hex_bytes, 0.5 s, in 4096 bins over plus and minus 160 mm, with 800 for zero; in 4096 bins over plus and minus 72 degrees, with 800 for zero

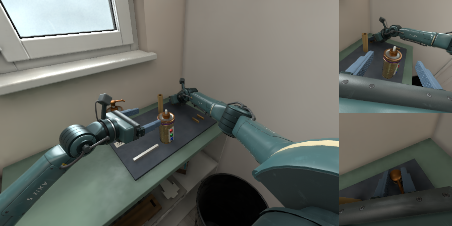R 22 456 768, -37 57 73, 89 -1 46, 26. L -80 300 391, 62 24 74, 77 0 -64, 96. Base. Head -31 36. Camera 500, 0 59 81, 100 0 0

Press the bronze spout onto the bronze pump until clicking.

9057996E986D7E07B4FED80080080080080080020A800800800800800
